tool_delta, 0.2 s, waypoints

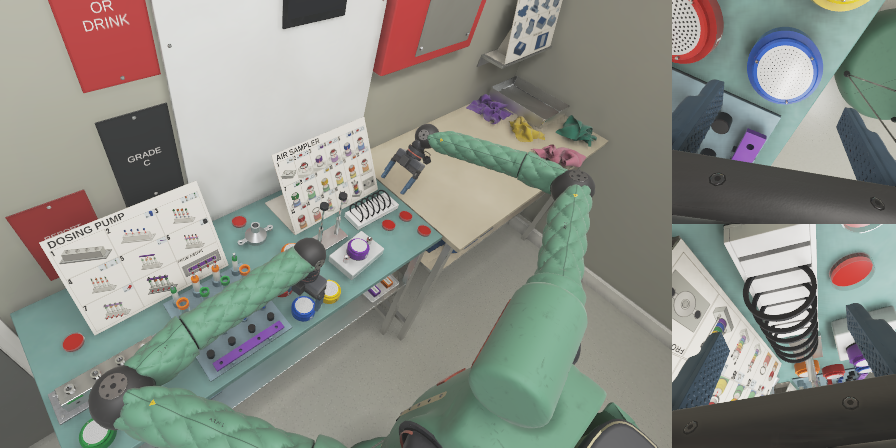R 347 1038 1140, -43 83 -36, 63 0 -77, 94. L 35 1060 635, 0 100 0, 81 0 -58, 91. Base. Camera 1152, 9 75 66, 99 -12 0

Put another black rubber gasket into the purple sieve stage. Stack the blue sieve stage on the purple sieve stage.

R505499507502498502500 L492499502500500499500 B500500500
